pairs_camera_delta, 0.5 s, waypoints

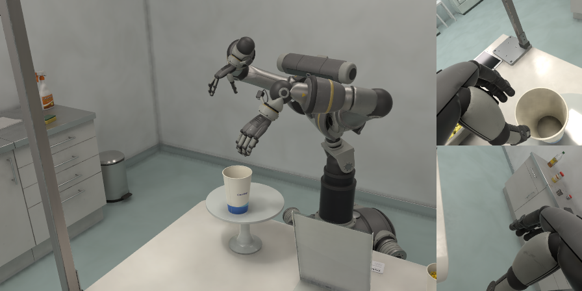R 22 -214 1698, 3 92 39, -98 11 -18, 81, tips 13 -10 103, 18 89 104, 3 90 105, -11 90 102, -24 88 86. L 92 5 1320, -9 80 59, 77 -32 55, 41, tips 13 -13 104, 18 -67 105, 3 -67 105, -10 -67 102, -23 -69 92. Camera 930, -4 -92 -38

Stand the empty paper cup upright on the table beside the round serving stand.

R: position x=+0 y=-1 z=+1 rotation rx=-0.1 ry=+0.0 rz=+0.0 | L: position x=-61 y=+56 z=-1 rotation rx=+4.2 ry=-9.5 rz=-1.6 grip=-1 thumb thumb_x=+0 thumb_y=+0 thumb_z=+0 index index_x=+0 index_y=+0 index_z=+0 middle middle_x=+0 middle_y=+0 middle_z=+0 ring ring_x=+0 ring_y=+1 ring_z=+0 little little_x=+0 little_y=+0 little_z=+0
